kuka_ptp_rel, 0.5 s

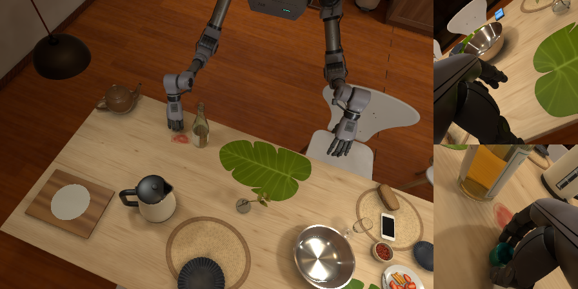R joints 28 10 73 26 -69 -29, 624 -304 21, 0 0 -100, 91 42 0, 37, tips 15 21 124, 23 73 125, 5 73 125, -13 72 122, -34 74 110. L joints 28 25 95 26 -86 3, 596 411 176, 0 -3 -100, -100 0 0, 96, tips 15 12 123, 26 -105 124, 5 -106 125, -16 -106 122, -40 -102 103. Torso joints 384. Base. Camera 1381 38 1250, -49 -9 -87, -28 96 6

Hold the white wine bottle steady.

R: PTP_REL {A1 0.18, A2 0.02, A3 -0.47, A4 0.09, A5 0.24, A6 -0.17}
R: GRIP(10.7)
R: SET_thumb({thumb_x 2.7, thumb_y 25.6, thumb_z -8.7})
R: SET_index({index_x -1.4, index_y -12.9, index_z -3.4})
R: SET_middle({middle_x 0.0, middle_y -6.3, middle_z -1.7})
R: SET_ring({ring_x 0.4, ring_y -4.4, ring_z 0.0})
R: SET_little({little_x 1.1, little_y -4.7, little_z 0.0})
L: PTP_REL {A1 2.34, A2 -10.25, A3 0.25, A4 3.02, A5 -1.60, A6 7.57}
